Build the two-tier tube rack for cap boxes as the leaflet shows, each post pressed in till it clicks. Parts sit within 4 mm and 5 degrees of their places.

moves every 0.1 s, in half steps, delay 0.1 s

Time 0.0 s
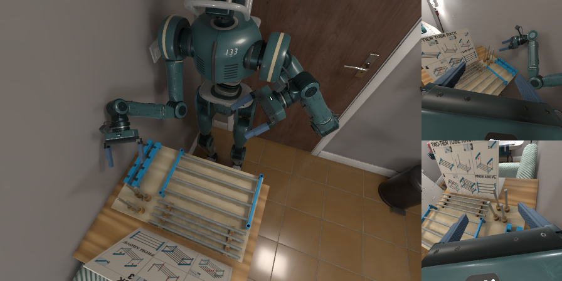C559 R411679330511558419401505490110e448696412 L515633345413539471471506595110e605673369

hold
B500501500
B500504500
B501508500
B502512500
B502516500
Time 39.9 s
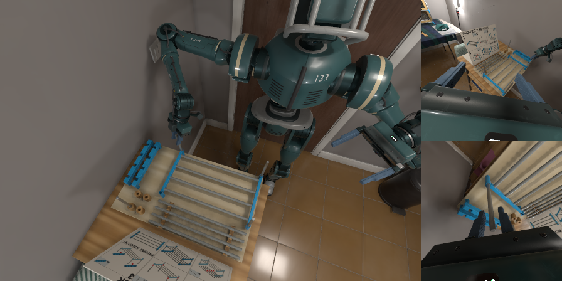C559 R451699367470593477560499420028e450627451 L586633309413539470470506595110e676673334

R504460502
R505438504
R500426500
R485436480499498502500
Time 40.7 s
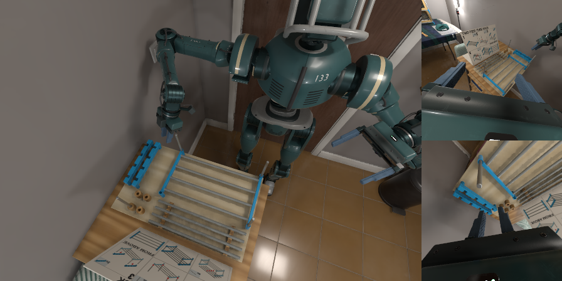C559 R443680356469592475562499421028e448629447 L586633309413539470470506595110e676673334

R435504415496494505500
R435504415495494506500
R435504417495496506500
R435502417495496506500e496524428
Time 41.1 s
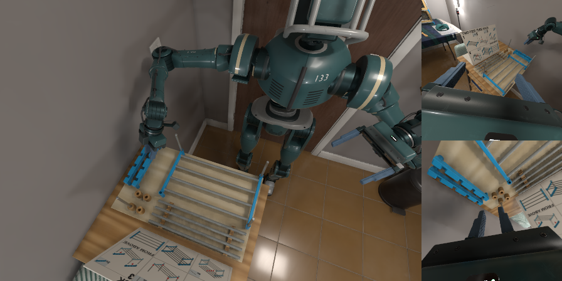C559 R427680336467590470565499424028e444641427 L586633309413539470470506595110e676673334

R435502415495496506500
R434502413495494506500
R434506415495494506500
R435506417495496506500
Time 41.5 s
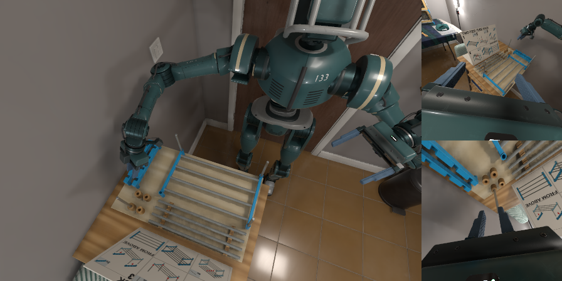C559 R415681319466588467568499427028e444644414 L586633309413539470470506595110e676673334

R440510424497496507500
R460528449
R479546475497498505500
R489546491
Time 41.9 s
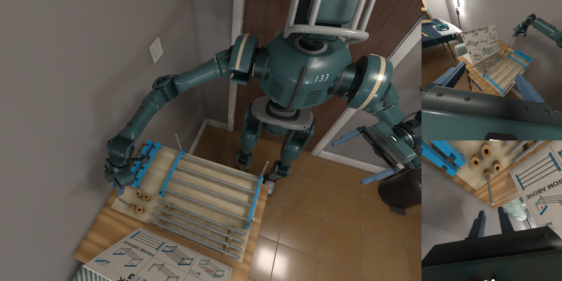C559 R404686306464587465570500428028e448647397 L586633309413539470470506595110e676673334

R497536497
R500520500
R500506500
hold
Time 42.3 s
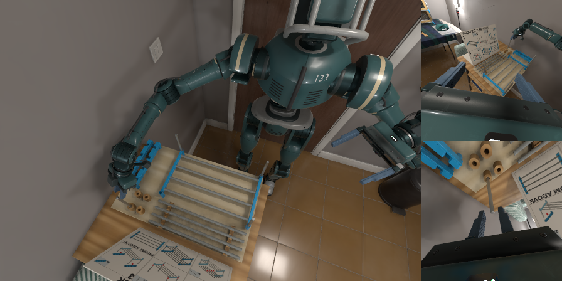C559 R404692305463586464570500429028e449650396 L586633309413539470470506595110e676673334

hold
R494514495
R486528487499500497500
R485534484
R487532485
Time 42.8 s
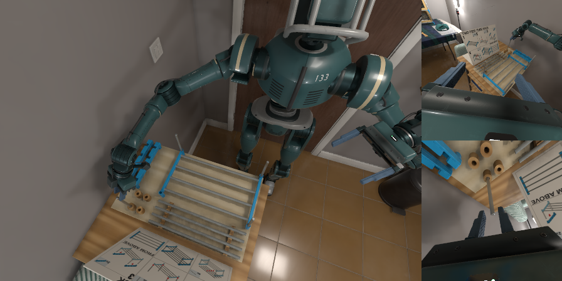C559 R402696303464586464570499429028e450651393 L586633309413539470470506595110e676673334

R488528488
R487526490
R490524489
R492522490
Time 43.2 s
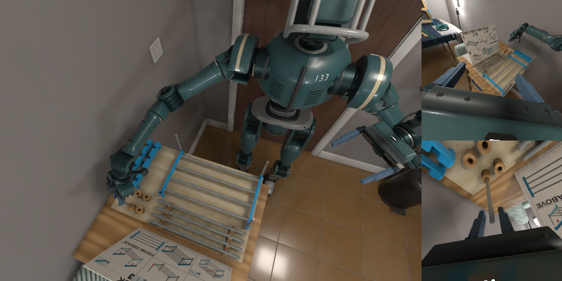C559 R399702301464586464570499429028e452653389 L586633309413539470470506595110e676673334

hold
R498502499
hold
R500500500500502500472
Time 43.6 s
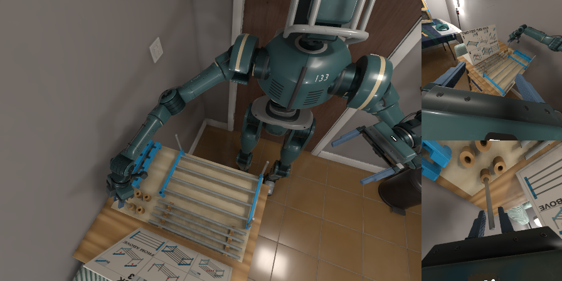C559 R398704300464586464570499429028e454653386 L586633309413539470470506595110e676673334

hold
hold
hold
hold
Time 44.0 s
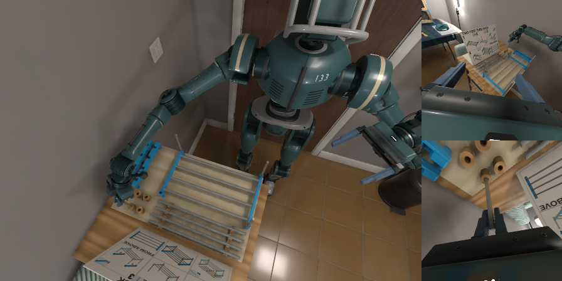C559 R398704300464586464569499428010e454653386 L586633309413539470470506595110e676673334

hold
R500498500
R500484500
R500466500
R502456501
